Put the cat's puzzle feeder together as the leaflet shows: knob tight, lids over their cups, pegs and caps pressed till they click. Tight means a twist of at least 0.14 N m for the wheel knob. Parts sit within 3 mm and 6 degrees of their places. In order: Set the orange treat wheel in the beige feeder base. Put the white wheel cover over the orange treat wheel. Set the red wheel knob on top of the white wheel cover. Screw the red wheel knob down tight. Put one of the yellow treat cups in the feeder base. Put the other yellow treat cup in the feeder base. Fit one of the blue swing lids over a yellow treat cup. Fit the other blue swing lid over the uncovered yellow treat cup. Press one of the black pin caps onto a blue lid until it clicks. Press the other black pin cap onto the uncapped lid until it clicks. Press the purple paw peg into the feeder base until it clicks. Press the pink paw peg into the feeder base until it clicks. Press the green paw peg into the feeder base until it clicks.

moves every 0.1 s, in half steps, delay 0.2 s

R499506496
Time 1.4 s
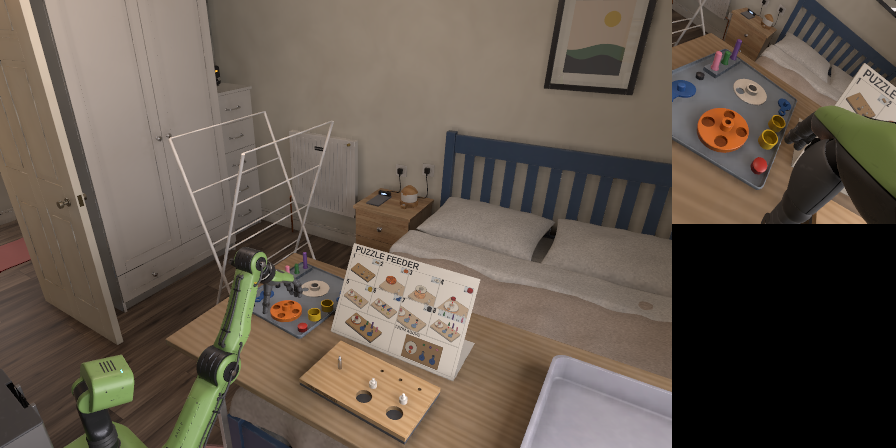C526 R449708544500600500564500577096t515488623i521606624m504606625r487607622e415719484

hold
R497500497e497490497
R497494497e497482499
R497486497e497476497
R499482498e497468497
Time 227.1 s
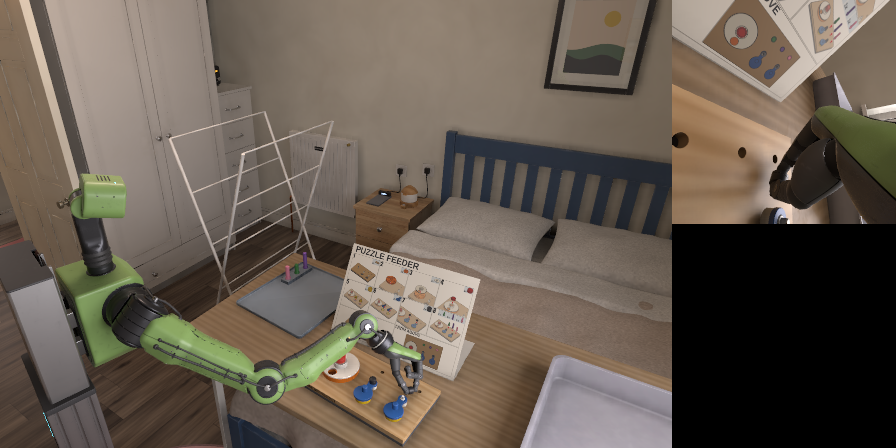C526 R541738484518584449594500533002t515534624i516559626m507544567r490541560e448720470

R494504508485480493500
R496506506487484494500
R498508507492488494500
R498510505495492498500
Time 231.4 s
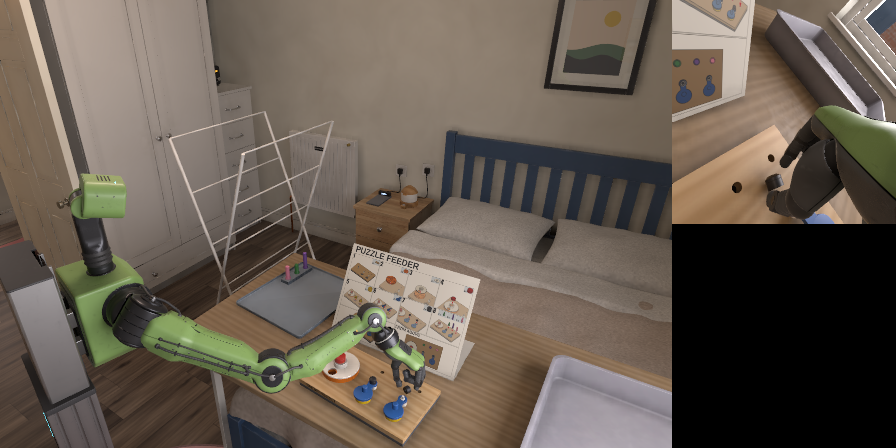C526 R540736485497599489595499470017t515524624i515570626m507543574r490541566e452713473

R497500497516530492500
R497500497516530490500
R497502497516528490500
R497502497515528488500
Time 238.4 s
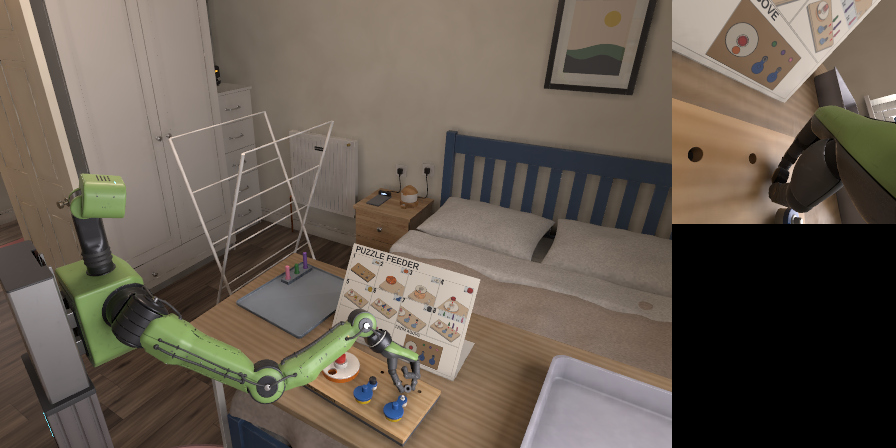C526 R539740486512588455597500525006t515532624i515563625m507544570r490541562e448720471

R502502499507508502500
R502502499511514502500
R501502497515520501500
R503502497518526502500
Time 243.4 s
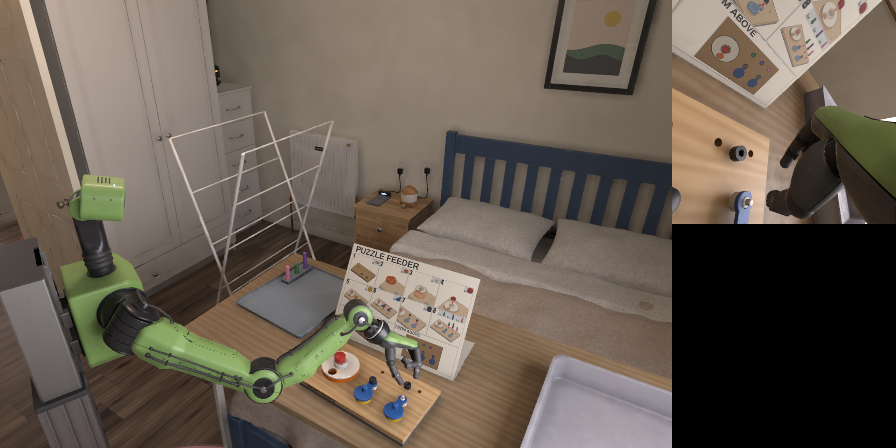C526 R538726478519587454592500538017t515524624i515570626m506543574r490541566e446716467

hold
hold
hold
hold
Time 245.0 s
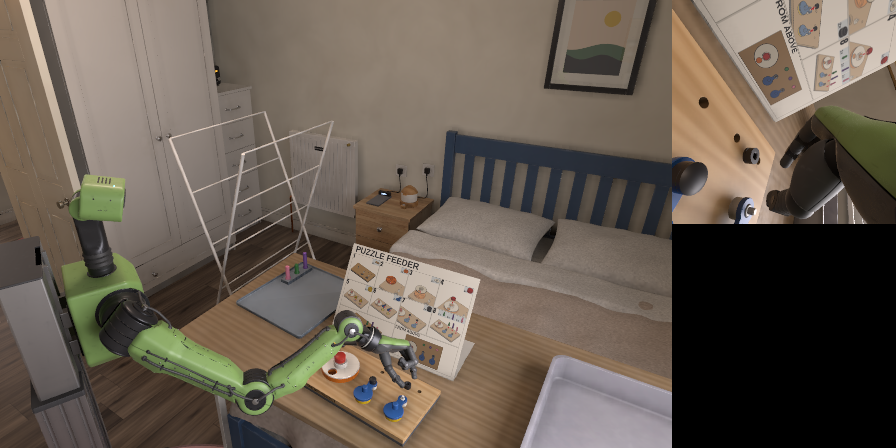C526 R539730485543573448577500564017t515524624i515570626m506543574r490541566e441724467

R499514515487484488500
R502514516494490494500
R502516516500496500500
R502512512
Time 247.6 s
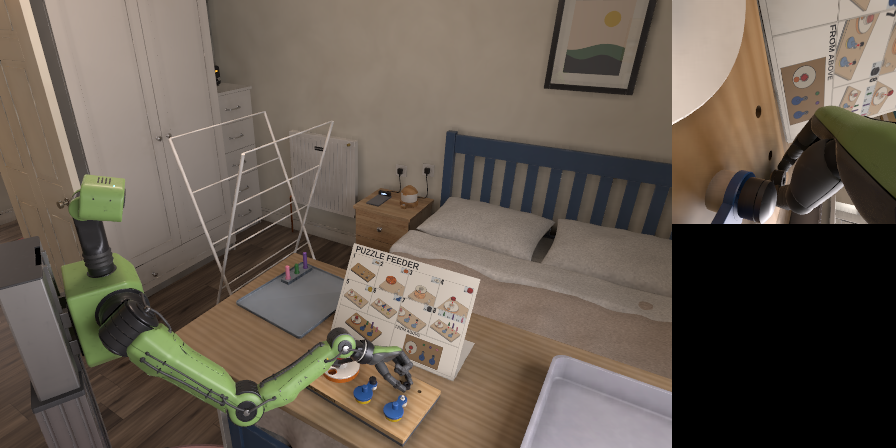C526 R539740490559563449565500576008t515529624i515562626m506543575r490541566e434733466

Rm500500497r500500497
Rm500500497r500500497
R501502502t501508498m500500497r500500497
R501498504503502503500
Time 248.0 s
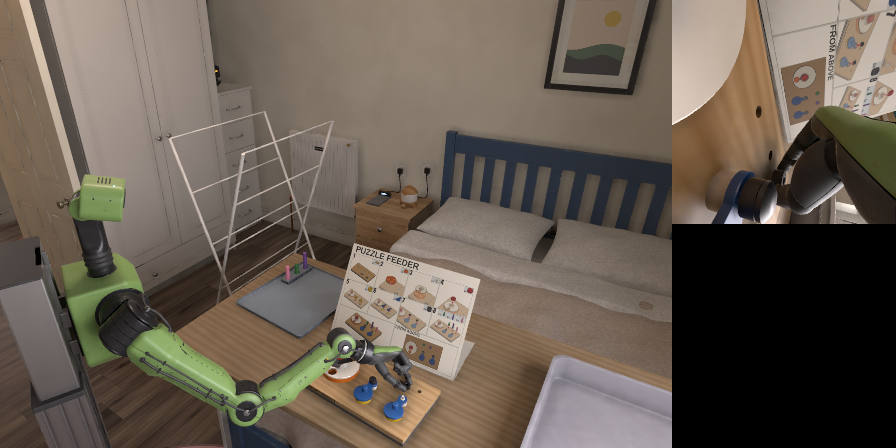C526 R539740490559563449565500576007t515530624i515560626m506544571r490541562e434733466

R503492503506506506500m500500497r500501498
R505492502510512509500
R505496502514516514500
R505498502516518515500m500501498r500501499
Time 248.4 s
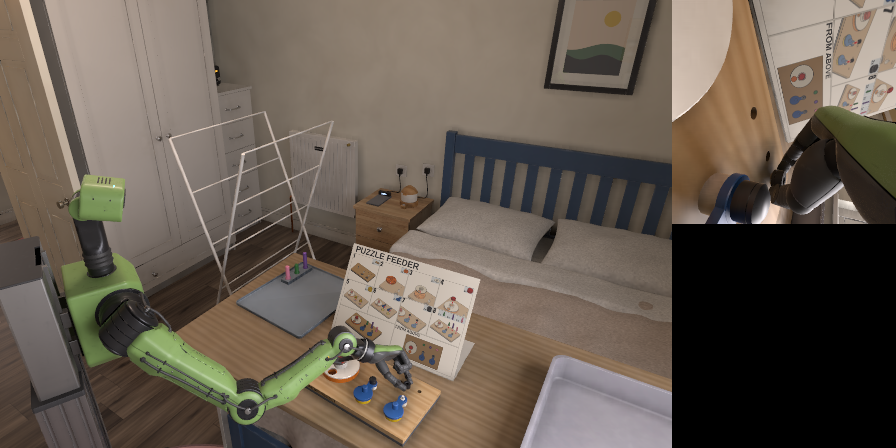C526 R540739490556565449567500574007t515530624i515560626m506544568r490541559e435731467

R505498502519520517500
R504498501521524516500
R506498500521524516500
R506498500522526515500
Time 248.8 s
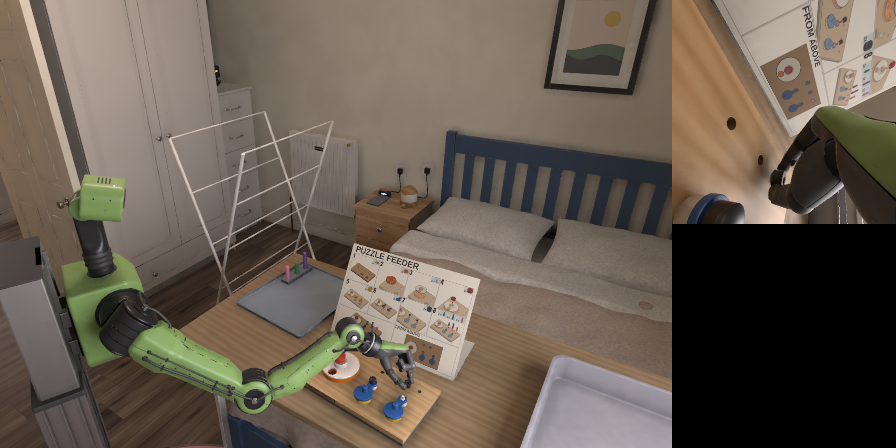C526 R540739490541577451576500565007t515530624i515560626m507545565r490542558e440726471

R506498500522526513500
R506500498521526512500
R506500498522528509500
R506500498522528507500
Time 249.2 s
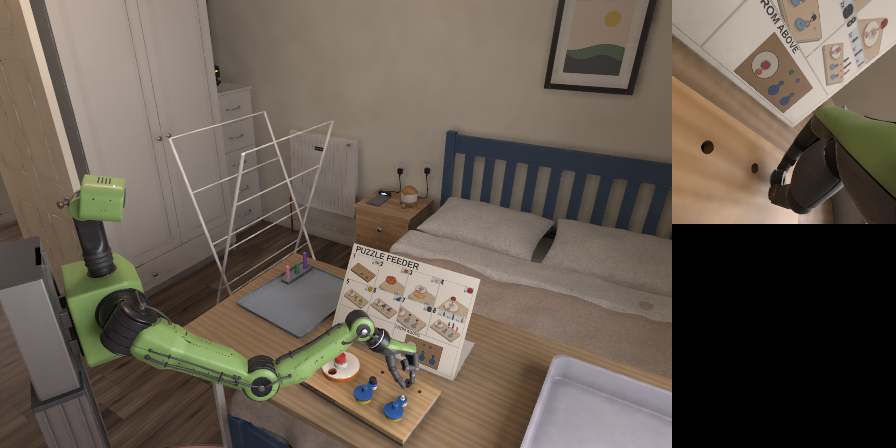C526 R541738490523588459588500548007t515530624i515560626m507545565r490542558e444718474

R508500497522528507500
R506500498521528505500
R506500498522530503500
R503502497522530503500
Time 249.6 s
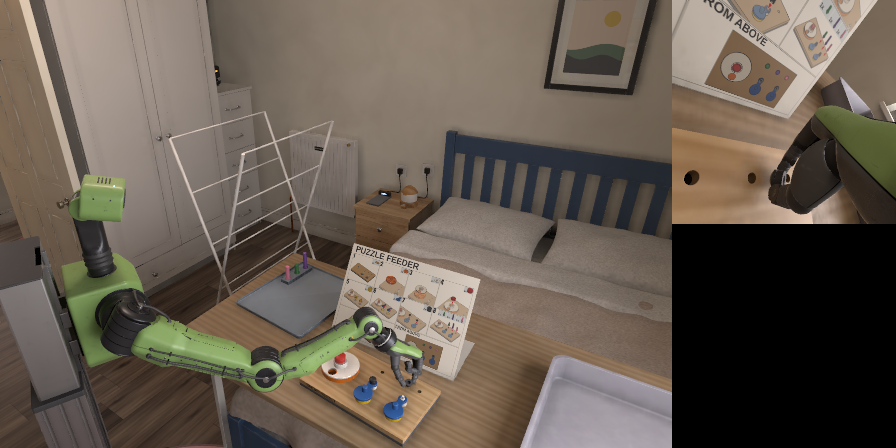C526 R542738490509595471596500529007t515530624i515560626m507545565r490542558e447713476

R503500497520530503500
R503502497520528502500
R504502499521530499500
R504502499520530497500
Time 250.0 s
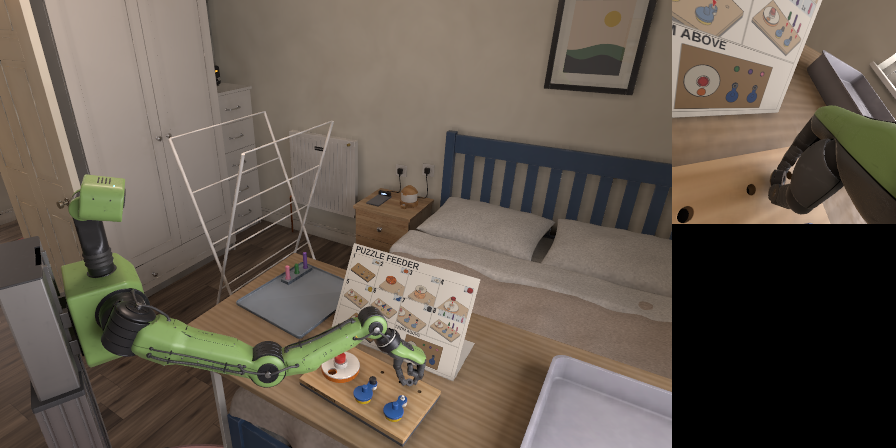C526 R542738491501599486600500506007t515530624i515560626m507545565r490542558e449709476

R501500497520530497500
R501502497520530497500
R501502497520530495500
R501504497521530493500
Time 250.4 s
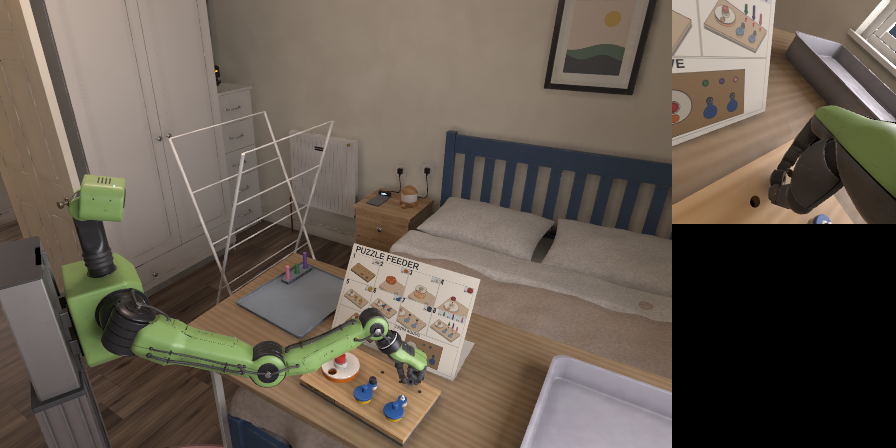C526 R543738491501600502598500483007t515530624i515560626m507545565r490542558e449709475

R501504497520530491500
R499502498520528491500
R499502498520528491500
R499504498521526488500
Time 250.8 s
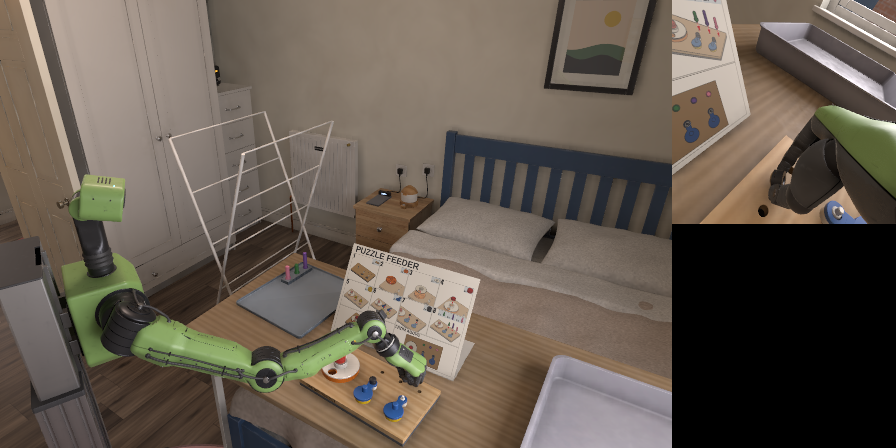C526 R544738491508598517592500460007t515530624i515560626m507545565r490542558e448712473

R497506499521526486500
R496504499520522484500
R498504501519520483500
R498506501519518483500
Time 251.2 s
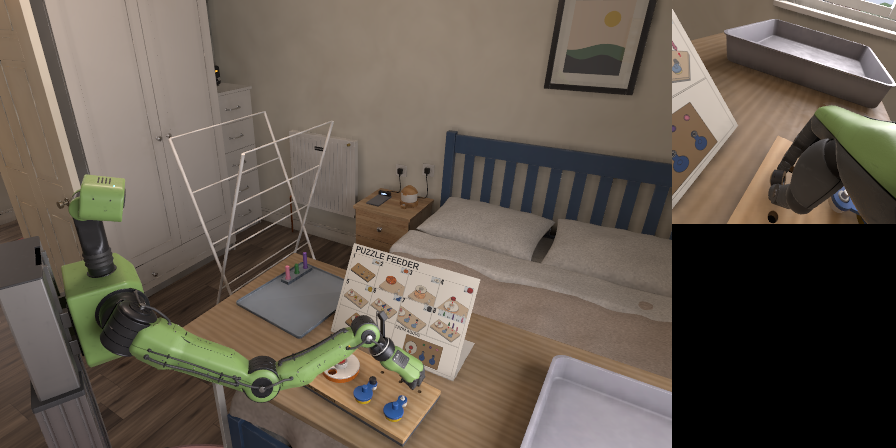C526 R544739491521593530582500442007t515530624i515560626m507545565r490542558e445718470

R497506499518516485500
R497508499513510489500
R500508500509506490500
R501508502
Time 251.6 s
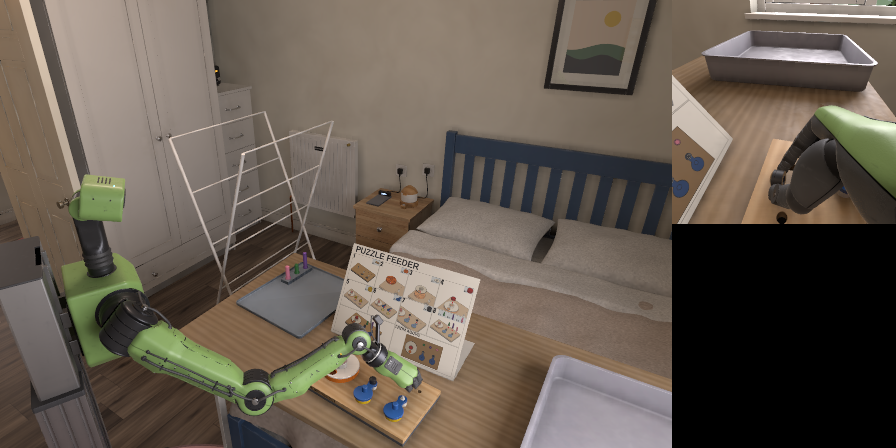C526 R544739491537584539573500431007t515530624i515560626m507545565r490542558e441724466

hold
hold
hold
R501502502502500499500
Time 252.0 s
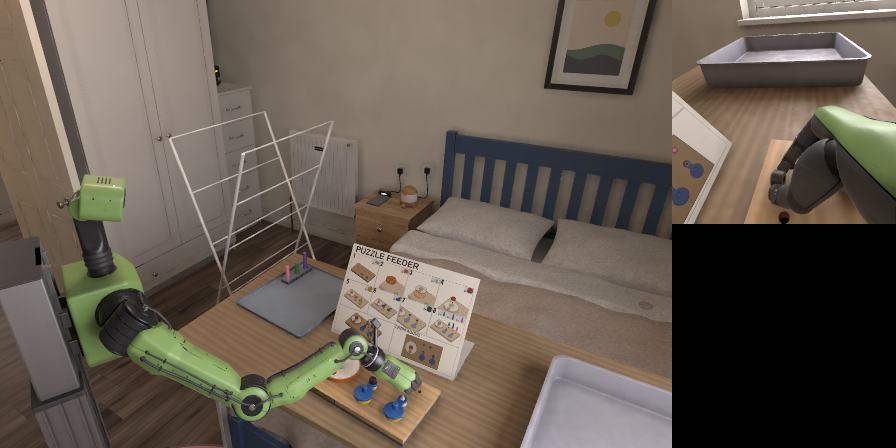C526 R544740491541581542571500430007t515530624i515560626m507545565r490542558e439726465

R501504502501502497500
R498504501501502497500
R498502501501502497500t501505499i501494498
R501502502t500502500i500498500
Rt500499500i500501500
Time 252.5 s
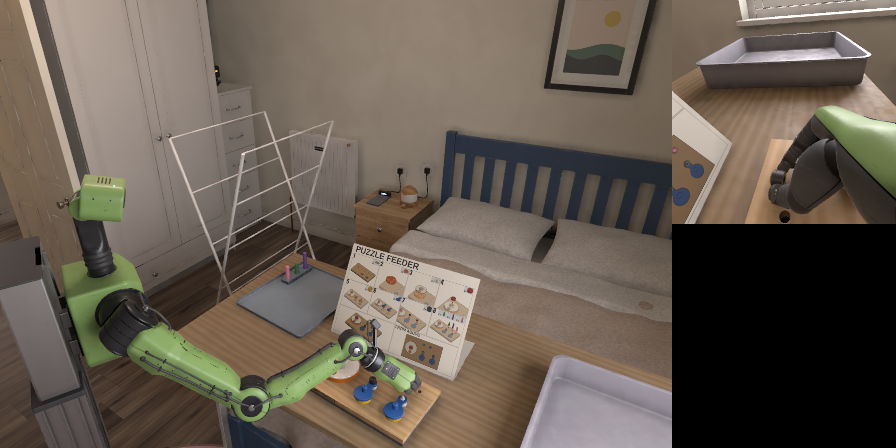C526 R544740491543580542571500429007t515530624i515560626m507545565r490542558e439727464

R501502502500500500500t500498500i500502500
Rt500497500i500503500
hold
Rt500499500i499504500m500500502r500499502
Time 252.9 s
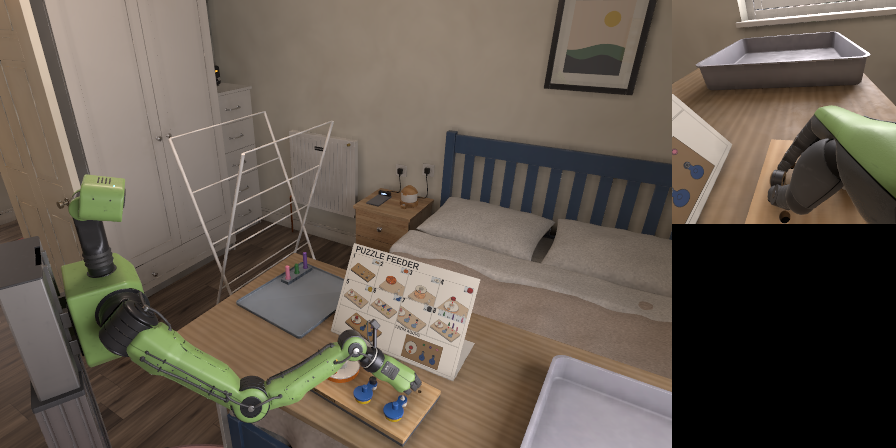C526 R544740491543579543570500429010t515529624i515562626m507545565r490542558e439727464

Rt500501500m500501503r500499505
Ri500501499m500499506r500499505
Rr500499505
Rm500500503r500499504
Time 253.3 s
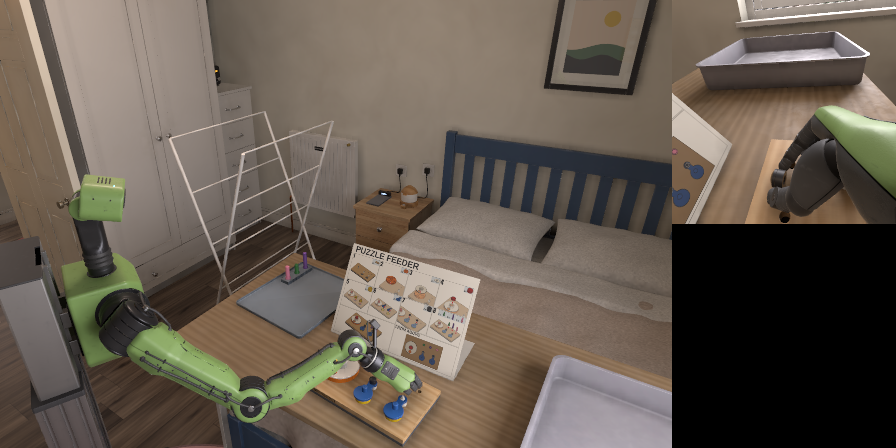C526 R544740491543579543570500429013t515527624i515566626m507545567r490541560e439727464

Rm500500502
Rm500500502
hold
Rm499500502
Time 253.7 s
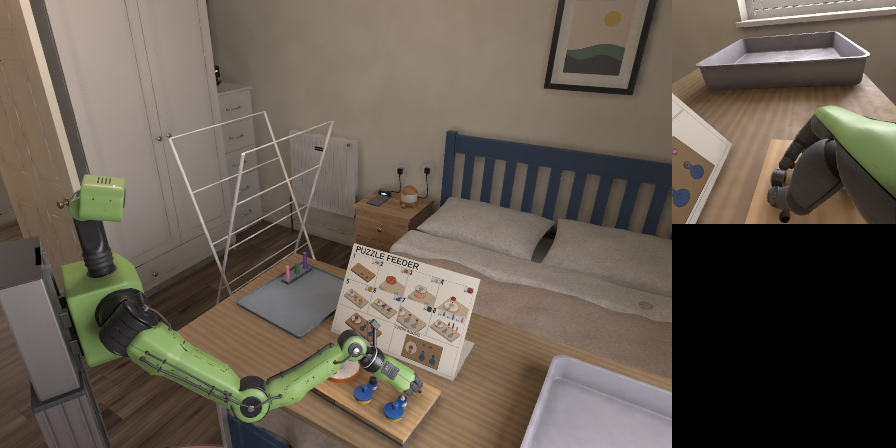C526 R544740491543579543570500429012t515528624i515566625m507544572r490540566e439727464

Rt500501500
Rt500502500r500500499
Rt500501500i500501500m500500501r500500501
Ri500499500
Rr500500501
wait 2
R501502502497498503500
R501502504494496506500
R504500505489492510500
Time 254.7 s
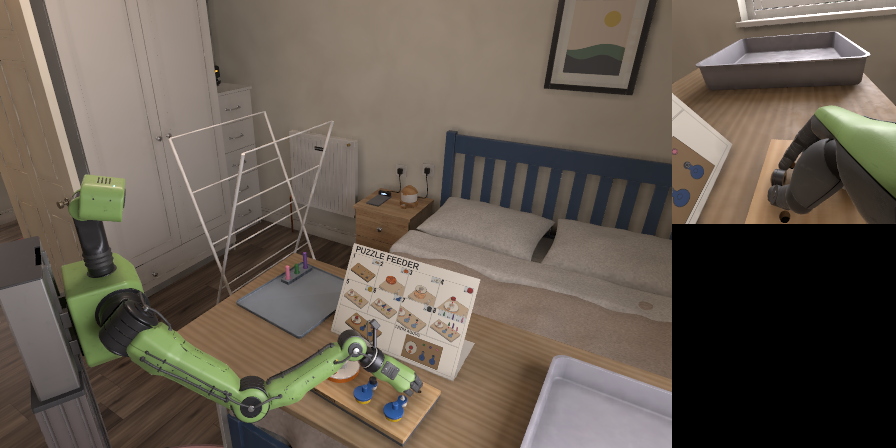C526 R544740491543580543570500429010t515529624i516565625m506544574r490540567e439727464

R503500503482488515500
R505500502479484518500
R505500502479480518500
R504498505478476516500
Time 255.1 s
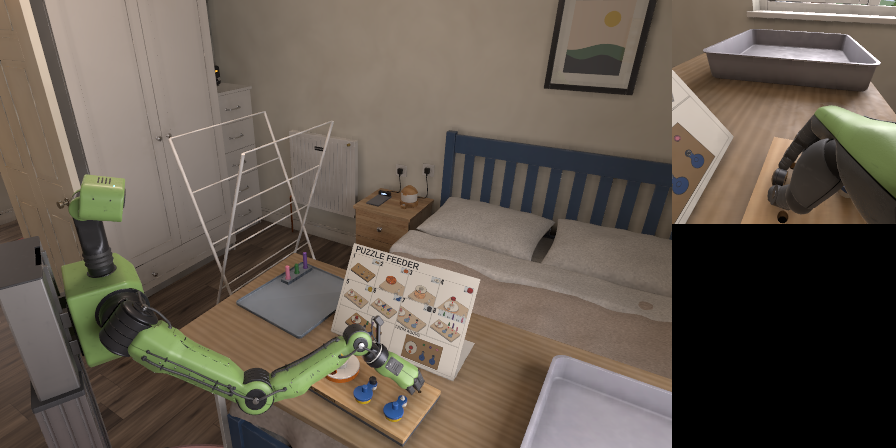C526 R544740491532587537576500435010t515529624i516565625m506544574r490540567e441723467

R503500503478476516500
R503500503481476513500
R503500503484478510500
R501500502487484507500
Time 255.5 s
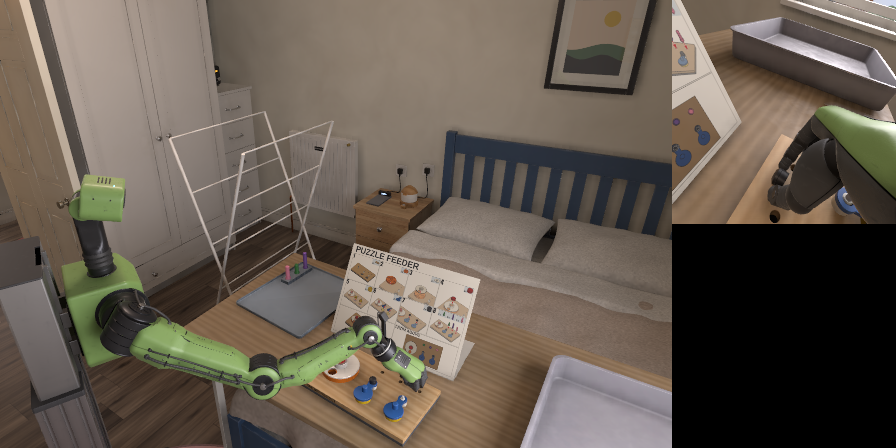C526 R544740492515595526586500449010t515529625i516565625m506544574r490540567e446716472

R500502500492490503500
hold
hold
R500500500500500500500
